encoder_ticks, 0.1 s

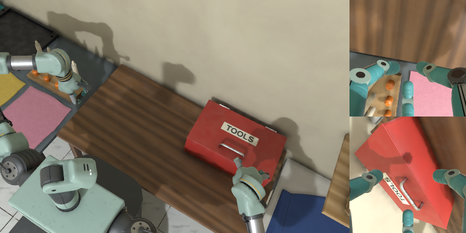R joints 69 86 -41 126 113 -100 -51, 442 -427 208, 62 1 -79, -41 86 -31, 79, tips 0 -47 147, 41 24 147, -41 24 147. L joints 132 66 -123 122 132 -92 116, 413 318 135, 14 -10 -98, -79 -61 -5, 27, tips 0 22 146, 19 -11 147, -18 -10 146. Torso joints 248. Base. Camera -84 -304 1232, 49 18 -85, 49 -87 10
2830,3030,1584,3487,3330,907,1468,79,0,-47,147,41,24,147,-41,24,147,3547,2799,650,3435,3545,1000,3365,27,0,22,146,19,-11,147,-18,-10,146,248,0,0,2048

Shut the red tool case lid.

done
